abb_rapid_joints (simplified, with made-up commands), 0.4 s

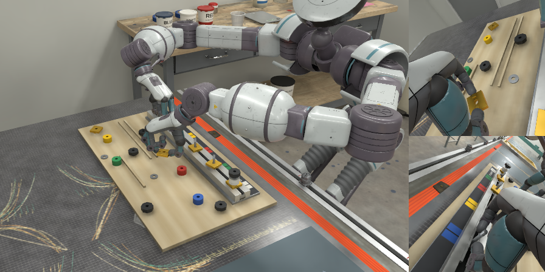R joints 118 58 -75 101 120 -74 -55, 696 -203 46, 0 7 -100, -10 99 7, 10, tips 24 37 133, 26 79 135, 9 55 92. L joints 135 40 -96 100 86 -51 17, 811 21 61, 3 -2 -100, -68 73 -4, 17, tips 25 -32 134, 26 -82 135, 9 -56 79. Torso joints 270. Base. Camera 1296 1041 806, -45 -73 -52, -85 52 1
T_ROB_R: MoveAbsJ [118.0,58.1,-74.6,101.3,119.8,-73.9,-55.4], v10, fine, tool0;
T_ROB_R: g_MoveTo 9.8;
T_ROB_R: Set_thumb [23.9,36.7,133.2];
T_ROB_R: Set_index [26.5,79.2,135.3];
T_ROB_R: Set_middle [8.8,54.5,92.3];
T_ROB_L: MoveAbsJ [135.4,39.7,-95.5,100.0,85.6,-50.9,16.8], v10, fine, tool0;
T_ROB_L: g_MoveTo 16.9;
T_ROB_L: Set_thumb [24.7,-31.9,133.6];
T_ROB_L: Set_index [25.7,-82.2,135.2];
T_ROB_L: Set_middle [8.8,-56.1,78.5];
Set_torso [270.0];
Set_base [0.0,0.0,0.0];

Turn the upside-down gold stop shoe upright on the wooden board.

T_ROB_R: MoveAbsJ [118.2,58.1,-74.5,101.4,119.9,-73.9,-55.3], v10, fine, tool0;
T_ROB_R: g_MoveTo 9.3;
T_ROB_R: Set_thumb [24.0,36.2,133.0];
T_ROB_R: Set_index [26.4,79.3,135.3];
T_ROB_R: Set_middle [8.8,54.6,92.5];
T_ROB_L: MoveAbsJ [133.7,35.0,-93.2,94.7,95.0,-50.9,0.8], v150, fine, tool0;
T_ROB_L: g_MoveTo 1.7;
T_ROB_L: Set_thumb [25.4,-41.2,129.7];
T_ROB_L: Set_index [28.1,-71.2,130.8];
T_ROB_L: Set_middle [8.8,-56.1,78.4];
Set_torso [268.4];
